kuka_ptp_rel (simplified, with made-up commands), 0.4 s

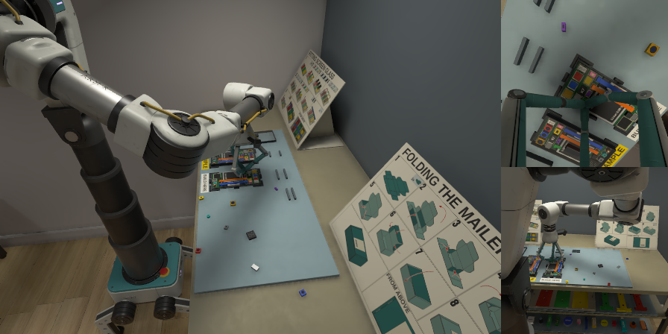R joints 58 25 -82 87 -119 82 61, 471 -13 9, 2 0 -100, -100 -2 -2, 0, tips 0 -5 168, 6 4 168, -5 3 168. Torso joints 522. Base. Camera 432 -774 633, 6 79 -61, 99 -11 -4

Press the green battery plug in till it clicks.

PTP_REL {A1 -0.59, A2 -0.29, A3 -0.26, A4 -0.97, A5 -0.47, A6 -0.84, A7 -0.40}
